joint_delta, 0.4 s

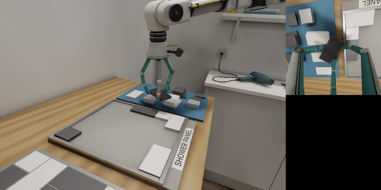R joints 96 60 -111 106 87 -81 -5, 529 -377 70, -7 -10 -99, 62 78 -13, 62, tips 0 -40 199, 31 19 199, -31 18 199. Torso joints 464. Base. Camera 373 253 303, 30 -88 -36, -93 -35 8

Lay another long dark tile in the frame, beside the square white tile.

R488396481598444488422485t500507499i500495500m501494499
